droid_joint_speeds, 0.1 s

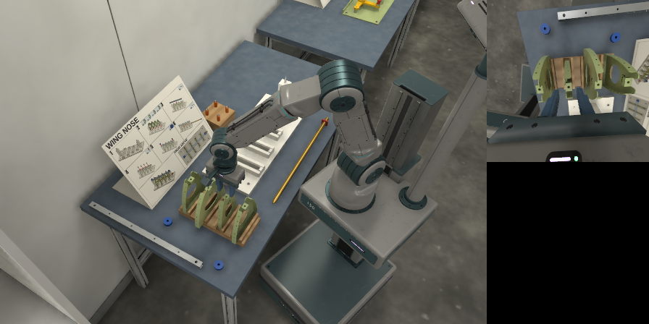R joints 10 18 -30 120 13 44 -67, 391 -245 203, 0 -1 -100, 32 -95 1, 34. Torso joints 530. Base. Camera 829 341 1255, -41 -47 -78, -75 66 0

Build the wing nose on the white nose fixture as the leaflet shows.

[0.12, 0.19, 0.09, 0.07, 0.15, -0.23, -0.15, 0.69, -0.001, 0.000, 0.000, 0.00]
